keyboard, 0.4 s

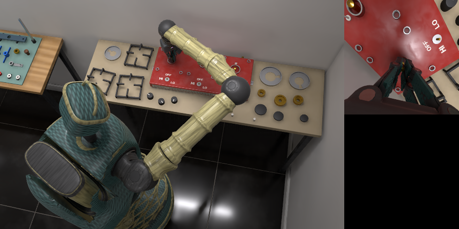R -123 1567 1035, 0 100 -1, -91 0 -41, 9. Base. Camera 2482, -7 91 41, 100 8 0

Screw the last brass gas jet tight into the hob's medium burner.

> a1 f14 w1 e1 x1
